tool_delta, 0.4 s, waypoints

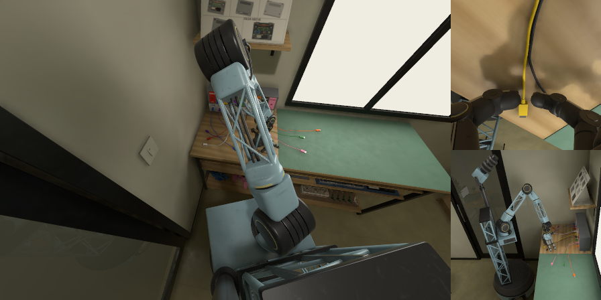R 232 830 563, 9 99 -9, 87 -3 49, 13, tips 0 -20 158, 30 125 157, 0 17 160, -30 125 157. Base. Camera 1626, 0 82 58, 100 0 0

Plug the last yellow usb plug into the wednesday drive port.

R485498518500499498501t500500500i500501499m500500500r500500500 B500500500
